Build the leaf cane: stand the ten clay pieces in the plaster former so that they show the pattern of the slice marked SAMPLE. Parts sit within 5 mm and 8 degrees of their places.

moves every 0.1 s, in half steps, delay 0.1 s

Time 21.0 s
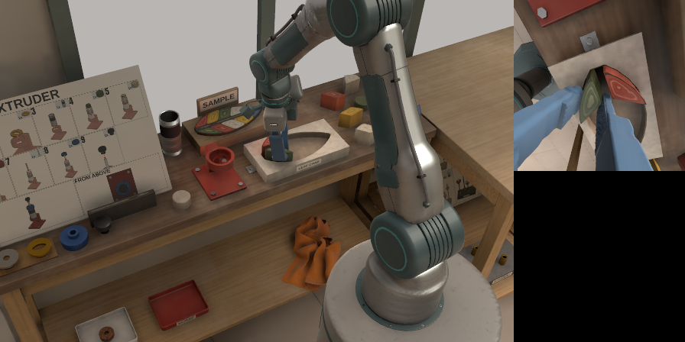C543 R520748533513599502515496599029e548619474

R500492500
R498476499
R496458499
R498448501498496501500
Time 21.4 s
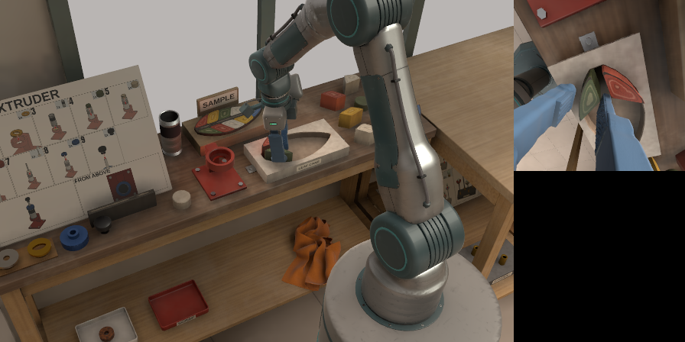C543 R520746534513599503515496599034e549617472

R505452503498486501516
R518468511494466502500
R533486519492444500500
R544498529490424501500
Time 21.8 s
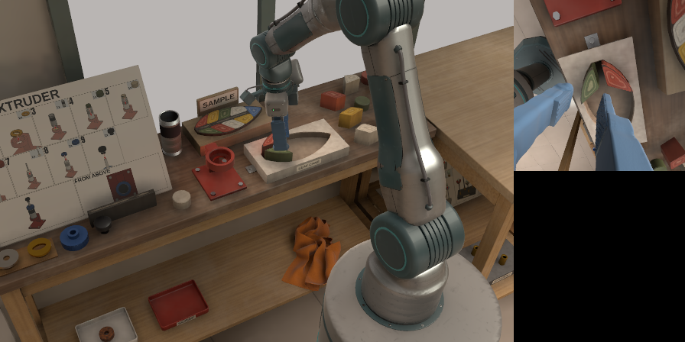C543 R522738535512599502499498600049e552616470

R550500533490414503500
R554498534491410505500
R554498534490408503500
R554498534490406503500
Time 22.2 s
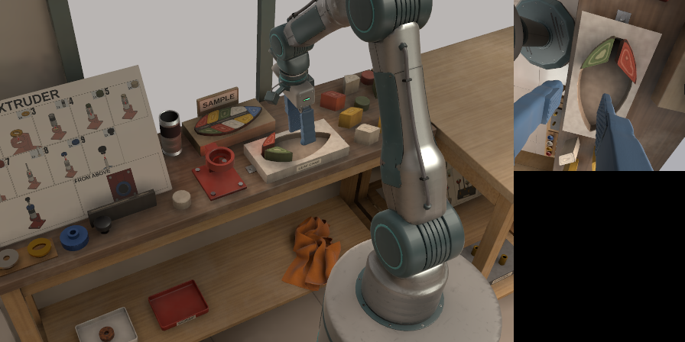C543 R532738542509600501443504582050e557616473

R552498534492406502500
R554496534493408504500
R552496533495408504500
R554498534495408504500
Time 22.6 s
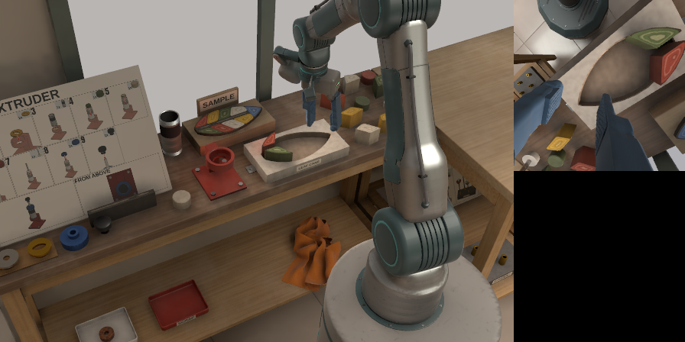C543 R542738550506600500405506530050e562617477

R554498534495406504500
R554498534495406504500
R552496534497406503500
R552498533497408503500
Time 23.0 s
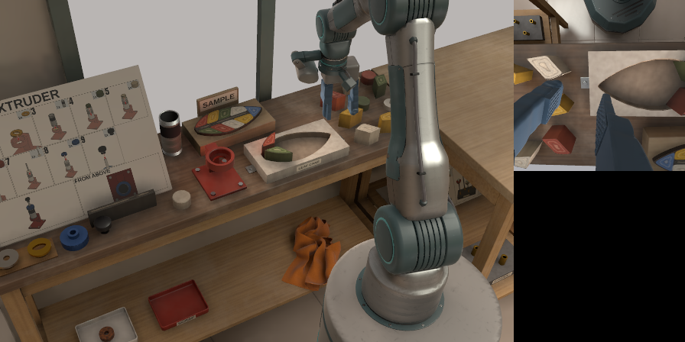C543 R553738557503600500406503466050e566619482

R552498533497408505500
R552504533499412504500
R548508529499418504500
R535514521501436502500
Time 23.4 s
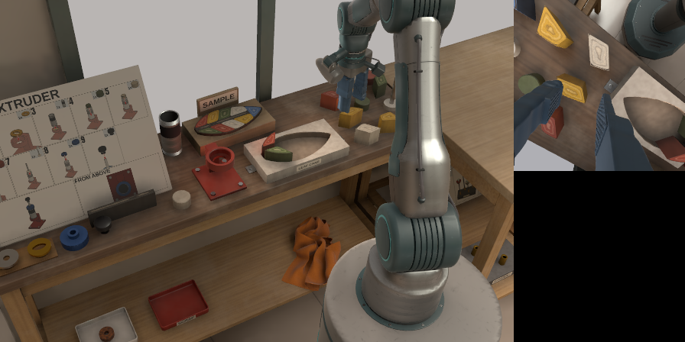C543 R563739565501600500444500417050e571622487

R521514515501458502500
R510510505502480499500
hold
hold
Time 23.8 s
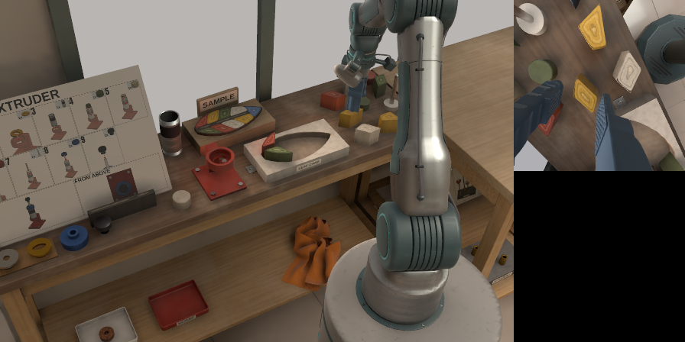C543 R567742568500600500467500405050e572624489

hold
hold
R499510496500498500500
R500524494500496500500
